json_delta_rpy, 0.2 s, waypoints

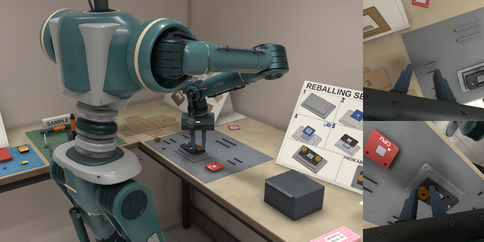R 349 -58 45, 8 5 -100, -63 78 -1, 23. L 502 115 115, 13 -13 -98, -69 -73 1, 40. Base. Camera -632 -934 638, 67 65 -35, 69 -72 -2

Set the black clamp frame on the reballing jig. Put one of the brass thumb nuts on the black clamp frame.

{"right": {"position": {"x": 0.0, "y": -1.0, "z": 0.0}, "rotation": {"roll": -0.1, "pitch": 0.0, "yaw": -0.1}, "grip": 0.35}, "left": {"position": {"x": -0.1, "y": 0.0, "z": 0.2}}}
